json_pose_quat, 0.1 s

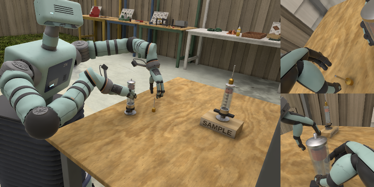R 509 -2 91, 20 76 -62, 97 -26 0, 21, tips 13 16 104, 13 62 105, 5 37 62. L 609 61 92, 0 0 -100, -73 68 0, 40, tips 13 -13 104, 20 -66 105, 6 -66 105. Base. Camera 769 -837 480, -23 89 -39, 96 27 5
{"right": {"position": [0.509, -0.002, 0.091], "rotation": [0.266, -0.712, -0.548, -0.348], "gripper": 0.021, "thumb": [0.013, 0.016, 0.104], "index": [0.013, 0.062, 0.105], "middle": [0.005, 0.037, 0.062]}, "left": {"position": [0.609, 0.061, 0.092], "rotation": [0.000, 0.398, -0.917, 0.001], "gripper": 0.040, "thumb": [0.013, -0.013, 0.104], "index": [0.020, -0.066, 0.105], "middle": [0.006, -0.066, 0.105]}, "base": [0.000, 0.000, 0.000]}

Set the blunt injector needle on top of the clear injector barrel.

{"right": {"position": [0.509, -0.002, 0.089], "gripper": 0.019, "thumb": [0.012, 0.016, 0.104], "index": [0.013, 0.061, 0.105]}, "left": {"position": [0.609, 0.060, 0.092], "rotation": [0.000, 0.397, -0.918, 0.000], "gripper": 0.041}}
